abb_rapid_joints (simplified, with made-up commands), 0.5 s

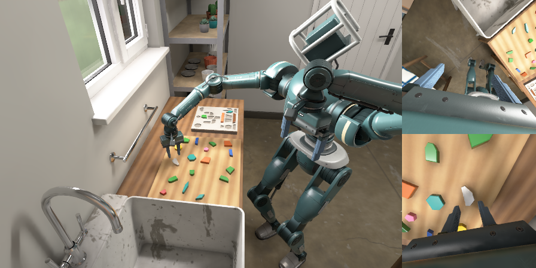R joints 85 36 -109 54 -80 70 -70, 583 -335 66, -1 0 -100, 100 -5 -1, 41. L joints 149 48 -119 102 -50 101 -132, 381 240 451, 0 0 -100, 0 -100 0, 110. Torso joints 401. Base. Camera 867 614 887, -35 -74 -58, -90 44 -3
T_ROB_R: MoveAbsJ [84.5,36.4,-108.8,54.1,-80.1,70.2,-70.3], v10, fine, tool0;
T_ROB_R: g_MoveTo 41.3;
T_ROB_L: MoveAbsJ [148.9,47.6,-118.6,101.6,-50.3,100.6,-132.1], v10, fine, tool0;
T_ROB_L: g_MoveTo 110.0;
Set_torso [401.2];
Set_base [0.0,0.0,0.0];

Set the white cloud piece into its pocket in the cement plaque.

T_ROB_R: MoveAbsJ [83.6,34.8,-108.6,51.9,-80.0,69.6,-70.1], v20, fine, tool0;
